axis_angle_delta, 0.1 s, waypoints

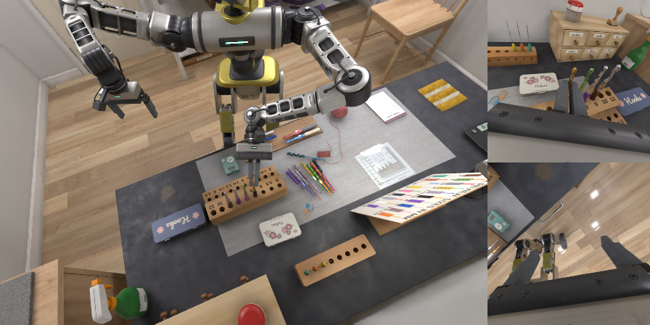R 323 -336 254, 0 0 -100, 0 -100 0, 110. L 527 60 159, 92 -1 -40, -2 -100 0, 5. Base. Camera 822 113 835, -47 -12 -87, -6 99 -10

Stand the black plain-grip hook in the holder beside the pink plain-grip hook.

right position: 0.0 0.0 -0.1
left position: 0.0 0.0 -0.4; rotation: 0.29 0.85 -0.45 0.8; gripper: 0.0
base: 0.0 0.1 0.0
